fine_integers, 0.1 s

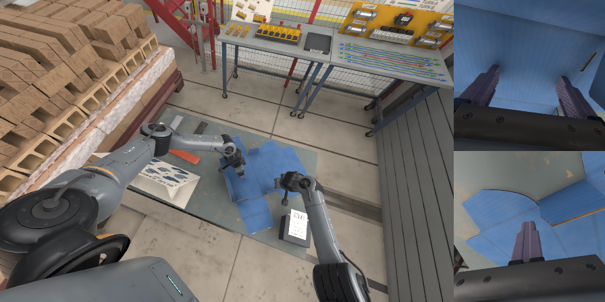R 582 -13 53, 24 6 -97, -62 78 -10, 0. L 521 215 18, 22 -13 -97, 52 85 0, 90. Base. Head 41 62. Camera 209 43 893, 35 31 -88, 66 -75 0
58245,-1296,5297,-9736,27226,-289,0,52127,21467,1783,7861,27821,-1022,8987,0,0,0,7202,10811

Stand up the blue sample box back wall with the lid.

56758,-2624,5452,-14149,25839,-815,2,51954,21451,912,7890,27780,-1014,9006,4,4,1,7198,10812
